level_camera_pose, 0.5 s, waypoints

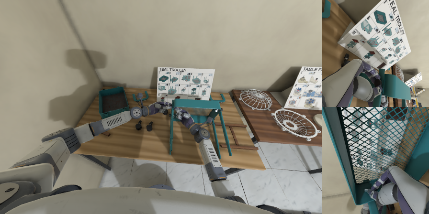R 98 532 444, -82 -45 36, 12 48 87, 0, tips 16 39 124, 16 53 126, 7 44 64, -10 42 57, -22 42 52. L 56 518 451, 100 0 -9, -8 -47 -88, 14, tips 16 -32 124, 23 -62 125, 6 -60 125, -10 -43 56, -22 -42 51. Base. Head 5 49. Camera 679, 0 76 65, 100 0 0
R525633361418455536512548587000t500500500i500500500m500500500r500500500l500500500 L514630363600500491492453412014t500500500i500500500m500500500r500500500l500500500 B500500500 E500500

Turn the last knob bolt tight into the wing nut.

Rt501506499i501492498l501499501 L514629363600500491491511401000t499492498i499506499m500503499
